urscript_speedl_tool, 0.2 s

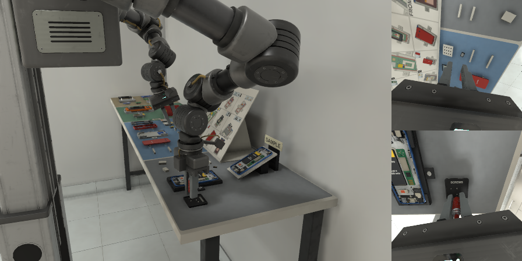R -14 397 727, 1 100 0, 54 0 -84, 15. L -95 297 1141, 32 94 15, -90 35 -26, 22. Base. Camera 430, 0 29 96, 100 0 0

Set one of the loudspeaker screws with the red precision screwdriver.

speedl(in_tool([0.002, -0.001, -0.022, 0.00, -0.02, -0.11]), a=5) # right
rq_move(254) # right
speedl(in_tool([0.000, 0.000, 0.000, 0.00, 0.00, 0.00]), a=5) # left
rq_move(204) # left
set_base([0.000, 0.000, 0.00])
